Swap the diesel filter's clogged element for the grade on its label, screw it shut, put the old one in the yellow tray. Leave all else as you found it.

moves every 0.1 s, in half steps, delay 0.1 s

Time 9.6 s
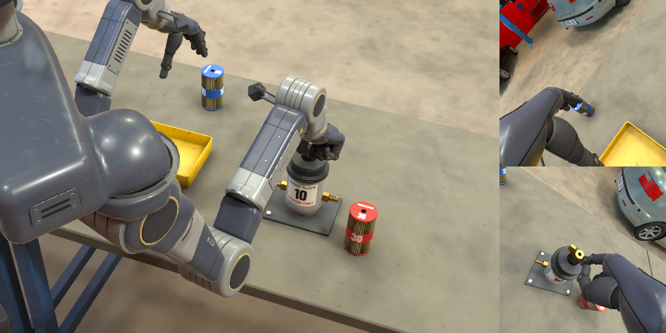C542 R537735515492599488556514582000t532578595i531608622m505541564r490538559l478537554e496716440 L473722583500600500434500425096t515512623i521394624m504394625r487393622l472396602e428721514

R479496545
R478498526i499503498
R488498508i501503499
Ri502502499
hold
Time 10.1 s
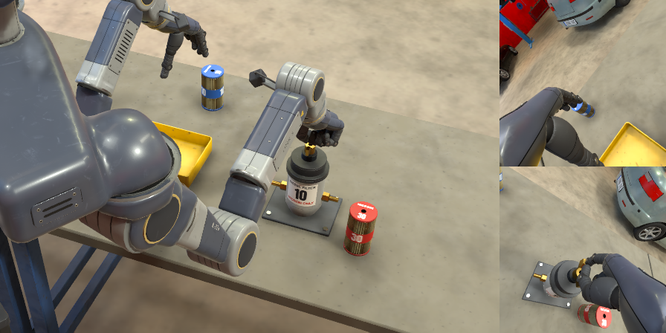C542 R537735525492599488557514581000t532578595i526607622m505541564r490538559l478537554e497712445 L473722583500600500434500425096t515512623i521394624m504394625r487393622l472396602e428721514

R494498499i503501499
R473498503
R453498503i503502500
R449498482i504502500
R459498457
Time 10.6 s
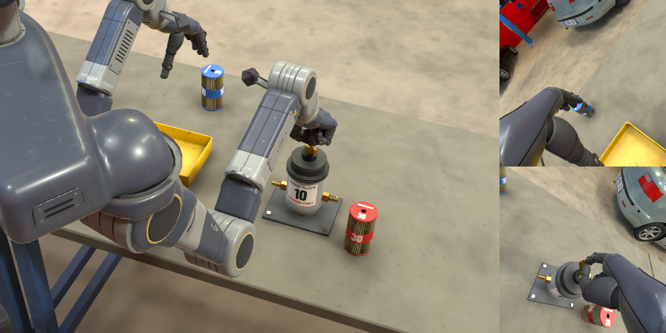C542 R534734526492599489557514581000t532578595i527609621m505541564r490538559l478537554e495713445 L474722583500600500434499425096t515512623i521394624m504394625r487393622l472396602e428721514

R487498442i503500500
R517500442i501500501
R545500460
R560500485i498497502
R556500517i498496501
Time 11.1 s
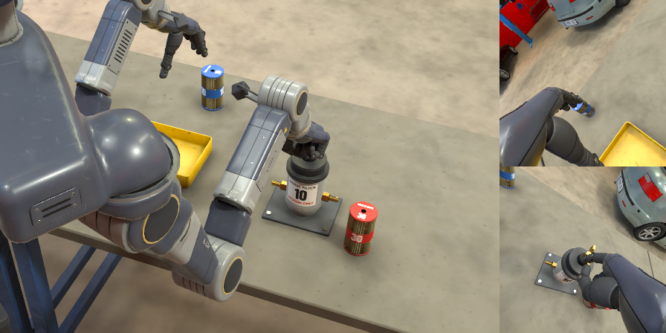C542 R531734514493599489556513582000t532578595i533613620m505541564r490538559l478537554e492718437 L473722583500600500434500425096t515512623i521394624m504394625r487393622l472396602e428721514

R543500541i497499500
R512498553i497502499
R481496553i497505499
R454496536i498506498
R439496510
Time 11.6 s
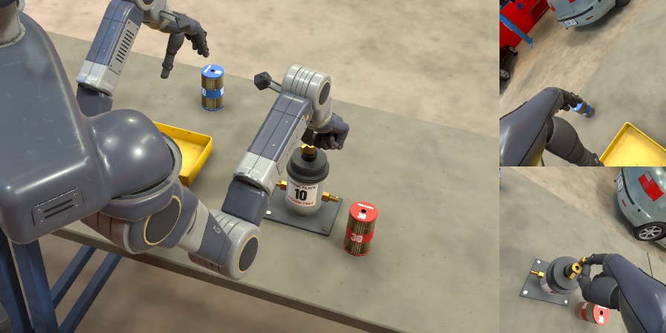C542 R539734522492599488556514581000t532578595i529607622m505541564r490538559l478537554e497712445 L474722583500600500434500425096t515512623i521394624m504394625r487393622l472396602e428721514

R443498479
R460498453i502500500
R489498441
R519500443i502497501
R544500462i501496502
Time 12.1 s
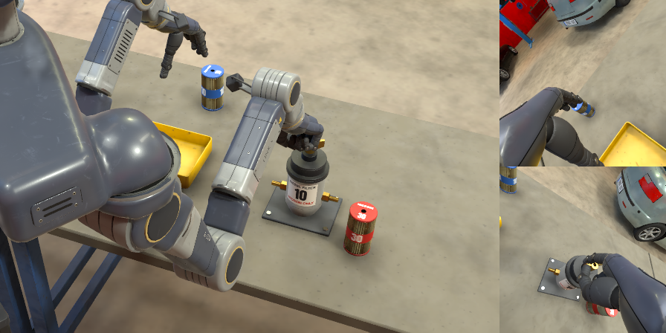C542 R527734519493599489556513581000t532578595i529615620m505541564r490538559l478537554e492717440 L473722583500600500434499425096t515512623i521394624m504394625r487393622l472396602e428721514

R558500485i499495502
R556500515i497496502
R543498541i497499500
R512496555i498502499
R481496553i499503499
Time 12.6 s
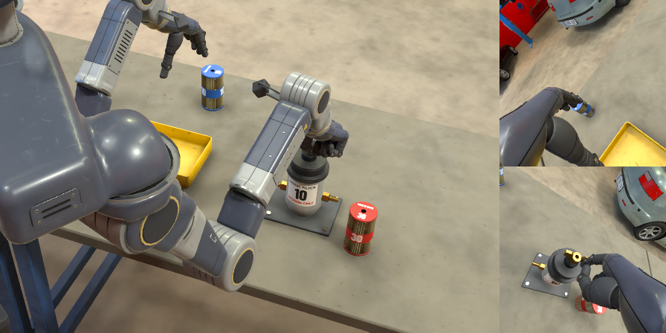C542 R538734517492599488556514582000t532578595i530606623m505541564r490538559l478537554e497714441 L473722583500600500434500425096t515512623i521394624m504394625r487393622l472396602e428721514

R455496534i500504499
R439496510i501504498
R443498479i502504498
R458498453
R489500441i502499500
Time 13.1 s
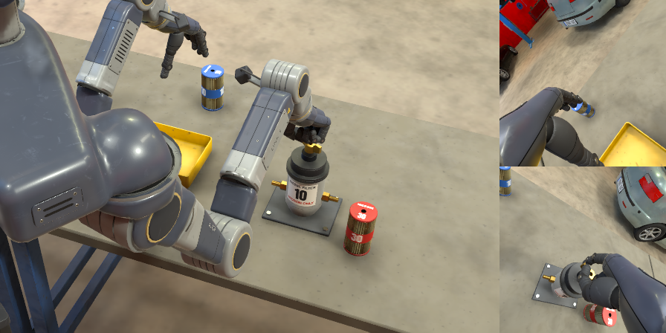C542 R530734525492599489557514581000t532578595i527612620m505541564r490538559l478537554e494714444 L473722583500600500434499425096t515512623i521394624m504394625r487393622l472396602e428721514

R517500442i502499501
R545500460i500496502
R558500485
R556500515i497496502
R543498541i497499501
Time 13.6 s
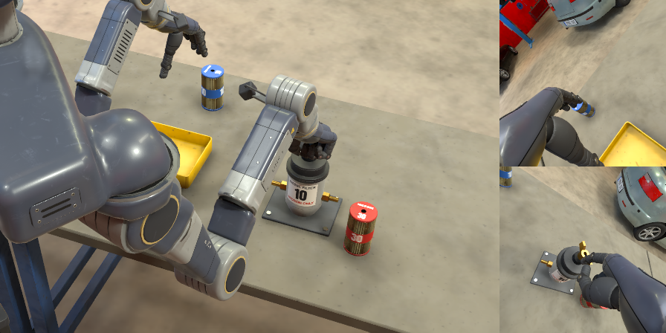C542 R533733514492599489556514582000t532578595i533611620m505541564r490538559l478537554e494717438 L473722583500600500434500425096t515512623i521394624m504394625r487393622l472396602e428721514

R510498555i497501500
R479498553i499501499
R455496530i500501499
R446492506
R464476497
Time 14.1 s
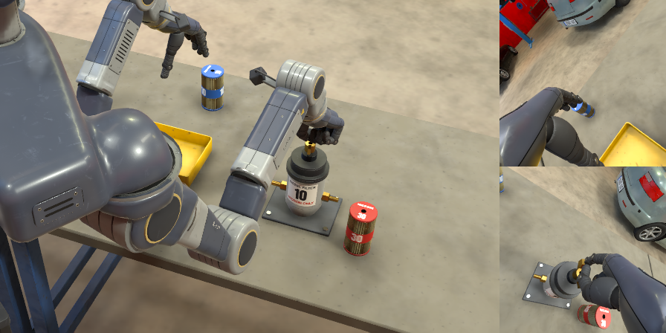C542 R536734526492599488556514581000t532578595i528609621m505541564r490538559l478537554e496712446 L473722583500600500434499425096t515512623i521394624m504394625r487393622l472396602e428721514

R494460501502500498500
R520468520509500496500
R534486535514500493500
R534500535514500491500
R527504528514500491500
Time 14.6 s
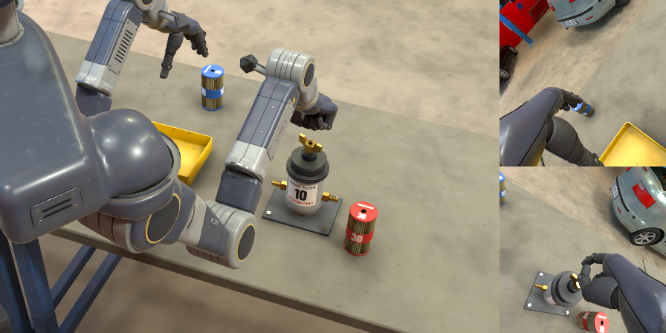C542 R535728530496600494557508582000t532578595i529609621m505541564r490538559l478537554e497710448 L473722583500600500434499425096t515512623i521394624m504394625r487393622l472396602e428721514

R513504515
hold
hold
hold
hold
hold
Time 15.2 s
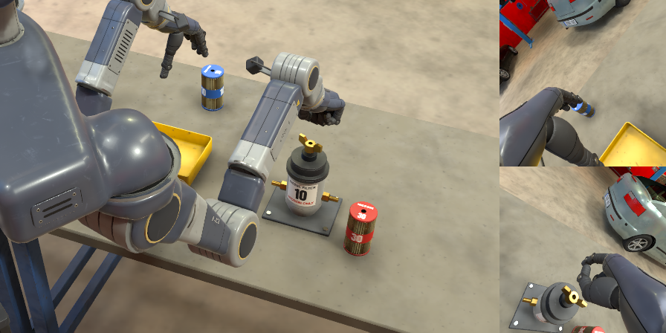C542 R539728534500600500557500582000t532578595i529609621m505541564r490538559l478537554e497710448 L473722583500600500434500425096t515512623i521394624m504394625r487393622l472396602e428721514

R499498496
R499496494
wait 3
Rt500498502
Rt499484516i499499501m500498512
Rt494458529i497497503m500509540r500500501l500501501
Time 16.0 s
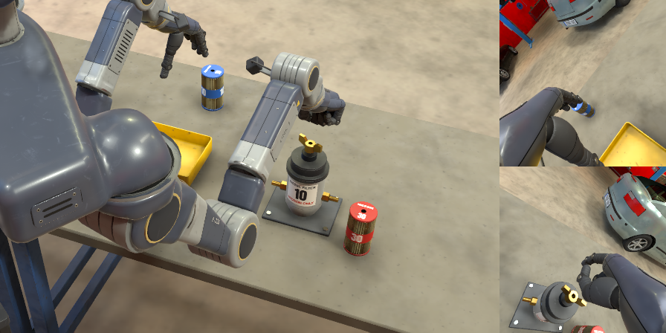C542 R539728534500600500557500582000t532578595i529609621m505541564r490538559l478537554e497710448 L473722583500600500434500425096t515512623i521394624m504394625r487393622l472396602e428721514

Rt489432528i496496503m500541557r500501503l501501503
Rt486428513i496497502m502564545r500502506
Rt488451501m501555520l501501504
Rt493474495m500529502
Rm500510499l500501501
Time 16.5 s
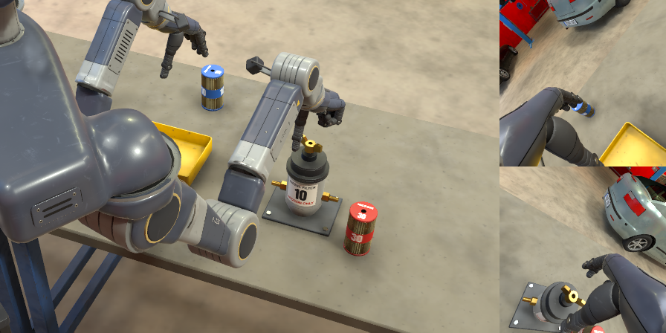C542 R539728534500600500557500582095t517494625i524606624m506600626r490539565l479538559e497710448 L473722583500600500434500425096t515512623i521394624m504394625r487393622l472396602e428721514

Rr500501501l500501501
R500506498502508500500t499510501i500492501m500491500
R500516498502522498500t499517501i500488501m500488500
R498528498500526498500t500516501i500487500m500488500
R498536500500516500500t500512500i500488500m500488500
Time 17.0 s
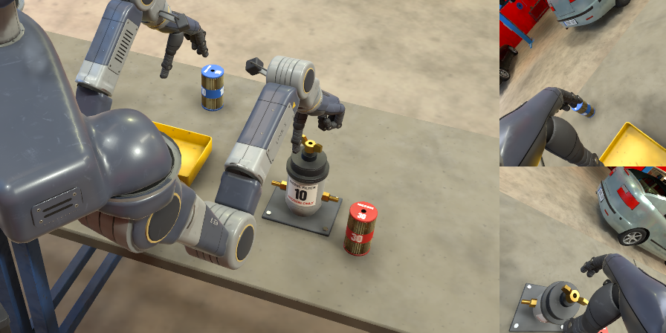C542 R539730534500600500563500578084t515498624i524598625m506597625r490540566l479539560e496711447 L473722583500600500434500425096t515512623i521394624m504394625r487393622l472396602e428721514

R498532498500506500500t500513500i500488500m500488500
R501516496500502500500t500513500i500487500m500488500
Rt500505500i500488500m500488500
Rt500503500i500495500m500495500
Rt500502500i500496500m500495500
